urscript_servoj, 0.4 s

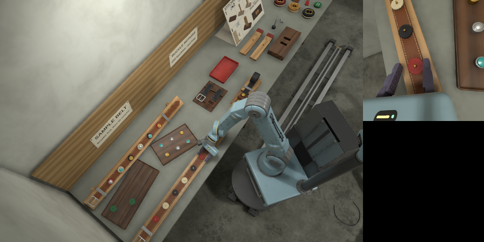R joints 50 26 12 137 86 46 9, 458 -157 37, 69 34 -64, 45 -90 1, 45. Torso joints 447. Base. Camera 639 283 1419, -9 -44 -89, -96 29 -5
servoj([0.8698, 0.4589, 0.2079, 2.3831, 1.5046, 0.8081, 0.1624])
rq_move(94)
set_torso([0.447])
set_base([0.000, 0.000, 0.0000])

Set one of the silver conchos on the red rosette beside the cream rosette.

servoj([0.8469, 0.4129, 0.1927, 2.3248, 1.4976, 0.7698, 0.3183])
